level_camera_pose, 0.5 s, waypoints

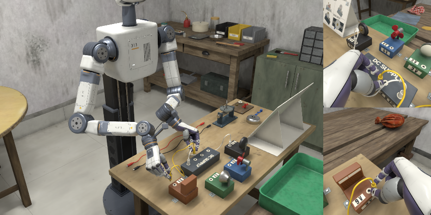R 16 844 1021, 60 79 -17, -27 0 -96, 1, tips 13 35 124, 16 57 126, 7 45 62, -10 43 56, -22 41 51. L 138 845 1215, 15 79 -60, -97 0 -25, 0, tips 14 -36 124, 16 -58 126, 7 -45 63, -10 -43 56, -22 -42 51. Base. Camera 937, -1 46 89, 100 2 0
R504711505560579483473500404001t500500500i500500500m500500500r500500500l500500500 L535711554515579440403500475000t500500500i500500500m500500500r500500500l500500500 B500500500

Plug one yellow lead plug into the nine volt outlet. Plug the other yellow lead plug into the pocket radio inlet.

R507712504561577484473501404000t501510497i501490497l501499501 L535713550515579441403500475000t502490497i502510497r500501500l501501501
